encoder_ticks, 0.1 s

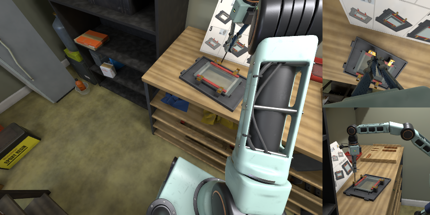R joints -26 45 -22 50 16 86 -20, 635 181 1016, 3 1 -100, 49 -87 0, 4. Torso joints 271. Base. Head 30 58. Camera -21 170 1392, 46 27 -85, 51 -86 0
1750,2557,1798,2618,2226,3025,1822,4,271,0,0,2048,2393,2709

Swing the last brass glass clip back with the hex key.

1738,2533,1796,2662,2220,3007,1821,0,271,0,0,2048,2394,2709
